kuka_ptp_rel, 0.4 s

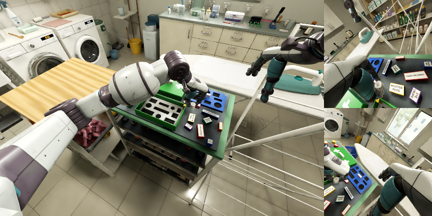R joints 73 61 -30 131 -121 97 -130, 606 -283 277, 0 0 -100, 100 0 0, 119, tips 21 -14 152, 30 130 154, 6 130 155. L joints 78 27 -60 108 59 -75 5, 651 -87 90, -1 3 -100, -46 89 3, 11, tips 21 -35 153, 24 -78 155, 8 -54 90. Torso joints 477. Camera 194 10 575, 64 9 -77, 14 -99 0

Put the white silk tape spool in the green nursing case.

R: PTP_REL {A1 -0.13, A2 0.13, A3 0.09, A4 -0.03, A5 0.06, A6 -0.16, A7 -0.06}
L: PTP_REL {A1 1.67, A2 8.81, A3 -0.33, A4 4.56, A5 10.24, A6 -5.90, A7 -10.86}
L: GRIP(0.0)
L: SET_thumb({thumb_x 0.2, thumb_y -2.2, thumb_z -1.1})
L: SET_index({index_x -0.5, index_y 1.5, index_z -0.7})
L: SET_middle({middle_x 0.1, middle_y -0.5, middle_z -6.1})
